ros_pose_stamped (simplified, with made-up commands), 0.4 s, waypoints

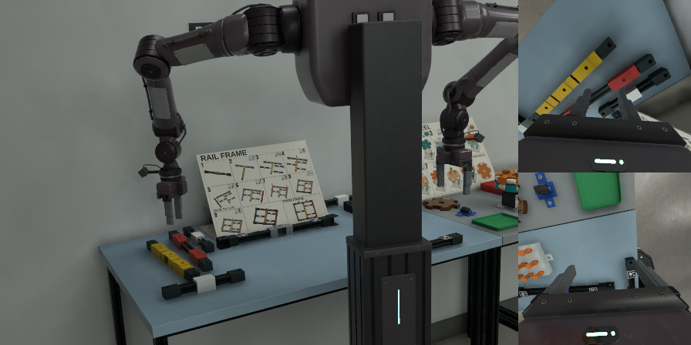R 298 -388 151, 0 0 -100, -99 -17 0, 110. L 429 462 110, -1 0 -100, 88 -47 -1, 50. Base. Camera -1293 496 602, 96 -17 -21, -19 -98 -6
right_pose: {position: {x: 0.2984, y: -0.3882, z: 0.1512}, orientation: {x: 0.764, y: -0.645, z: -0.001, w: 0.000}}
right_gripper: {position: 0.1100}
left_pose: {position: {x: 0.4290, y: 0.4617, z: 0.1097}, orientation: {x: -0.857, y: -0.515, z: 0.003, w: 0.002}}
left_gripper: {position: 0.0504}
base: {forward: 0.0000, left: 0.0000, turn_left: 0.000}

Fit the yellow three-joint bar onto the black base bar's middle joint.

right_pose: {position: {x: 0.2983, y: -0.3881, z: 0.1513}, orientation: {x: 0.764, y: -0.645, z: -0.001, w: 0.000}}
left_pose: {position: {x: 0.4310, y: 0.5122, z: 0.0719}, orientation: {x: -0.970, y: -0.243, z: 0.002, w: 0.001}}
